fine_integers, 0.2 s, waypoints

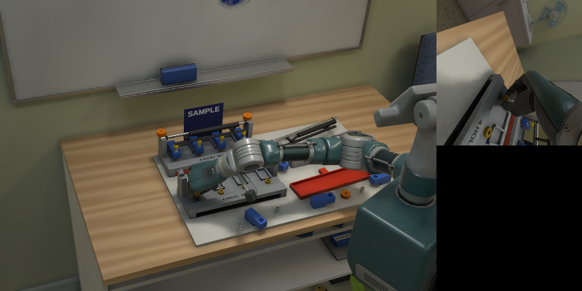R 624 68 60, 49 -20 -85, 38 93 0, 4, tips 15 34 124, 15 60 126, 7 45 63, -10 42 56, -22 42 51. Camera -320 953 1197, 56 -57 -60, -69 -72 4
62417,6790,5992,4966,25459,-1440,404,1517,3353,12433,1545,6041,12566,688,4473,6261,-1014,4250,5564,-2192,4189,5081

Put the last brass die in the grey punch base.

62430,6763,6029,5079,25529,-1455,63,1598,4134,12205,1640,5189,12333,683,4425,6290,-1022,4286,5514,-2158,4209,5097
